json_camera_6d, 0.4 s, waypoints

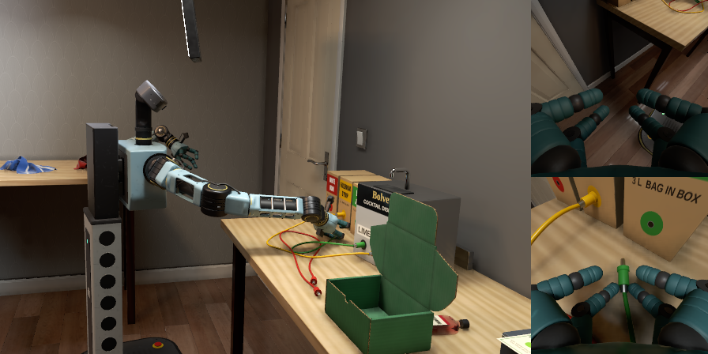R 247 194 1833, 46 41 79, 82 14 -55, 33, tips 19 -25 109, 19 25 109, -19 19 129, -19 -8 130. L -330 -61 2393, 72 65 -24, -44 15 -89, 34, tips 19 25 110, 19 -25 109, -19 -21 131, -19 21 131. Base. Camera 546, 4 -98 -18
{"right": {"position": [0.247, 0.194, 1.833], "rotation": [0.336, -0.902, 0.272, 0.821, 0.139, -0.553], "gripper": 0.033, "thumb": [0.019, -0.025, 0.109], "index": [0.019, 0.025, 0.109], "middle": [-0.019, 0.019, 0.129], "ring": [-0.019, -0.008, 0.130]}, "left": {"position": [-0.330, -0.061, 2.393], "rotation": [0.545, -0.741, -0.392, -0.436, 0.149, -0.888], "gripper": 0.034, "thumb": [0.019, 0.025, 0.110], "index": [0.019, -0.025, 0.109], "middle": [-0.019, -0.021, 0.131], "ring": [-0.019, 0.021, 0.131]}, "base": [0.000, 0.000, 0.000]}

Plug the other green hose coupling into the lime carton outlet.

{"right": {"position": [0.248, 0.194, 1.833], "rotation": [0.336, -0.902, 0.272, 0.821, 0.139, -0.553], "gripper": 0.033, "thumb": [0.019, -0.024, 0.109], "index": [0.019, 0.025, 0.109], "middle": [-0.019, 0.010, 0.132], "ring": [-0.019, -0.003, 0.130]}, "left": {"position": [-0.330, -0.061, 2.393], "rotation": [0.544, -0.742, -0.392, -0.436, 0.149, -0.888], "gripper": 0.033, "thumb": [0.019, 0.025, 0.110], "index": [0.019, -0.025, 0.109], "middle": [-0.019, -0.022, 0.130], "ring": [-0.019, 0.021, 0.130]}, "base": [0.000, 0.000, 0.000]}
